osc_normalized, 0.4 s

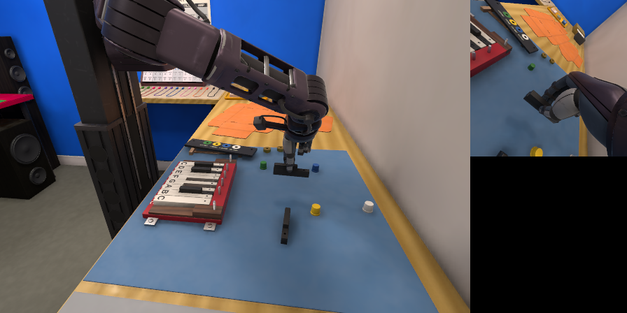R 462 -248 89, 0 -1 -100, 4 100 -1, 7, tips 13 30 104, 19 50 105, 6 49 105, -8 34 51, -18 33 46. Base. Camera 409 -767 374, -13 88 -46, 99 13 -2

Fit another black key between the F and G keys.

[-0.106, -0.048, 0.011, 0.000, 0.009, 0.016, 1.00, 0.000, 0.000, 0.000, 0.000, 0.000, 0.000, 0.000, 0.000, 0.000, 0.001, 0.005, -0.010, -0.002, 0.007, -0.009, 0.000, 0.000, 0.000]
